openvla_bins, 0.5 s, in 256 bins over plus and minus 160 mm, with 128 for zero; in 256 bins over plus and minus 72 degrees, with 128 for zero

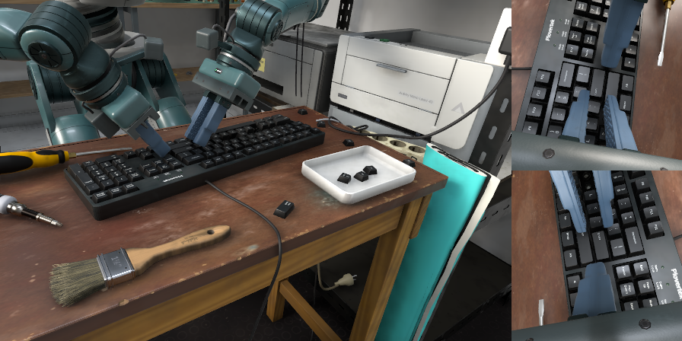R -151 -37 572, 38 56 73, 65 41 -65, 0. L -96 -58 600, -49 87 7, -62 -41 67, 19. Base. Camera 289, 7 -87 -49

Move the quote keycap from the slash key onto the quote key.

128 128 128 128 128 128 0 128 126 127 128 128 128 0 128 128 128
